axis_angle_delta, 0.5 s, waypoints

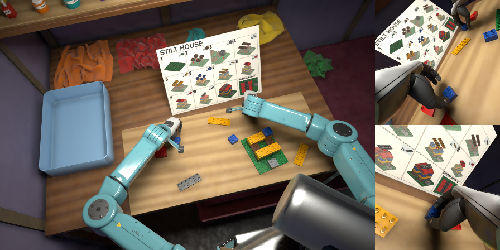R 675 -88 813, 0 0 -100, 92 -40 0, 25, tips 15 27 124, 23 66 125, 6 67 125. L 602 235 851, 0 0 -100, -89 46 0, 47, tips 15 -16 124, 24 -78 125, 7 -77 125. Base. Camera 114 217 1851, 46 -4 -89, -20 -98 -7

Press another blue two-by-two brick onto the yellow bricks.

right position: -6.9 1.1 4.6; rotation: 0.00 -0.01 1.00 15.2; gripper: 1.0; thumb: 0.4 3.8 -1.7; index: -0.3 -2.1 -0.8; middle: -0.1 -1.8 -0.8
left position: 0.0 0.0 0.0; gripper: 4.7; thumb: 0.0 0.0 0.0; index: 0.0 0.0 0.0; middle: 0.0 0.0 0.0
base: 0.0 0.0 0.0
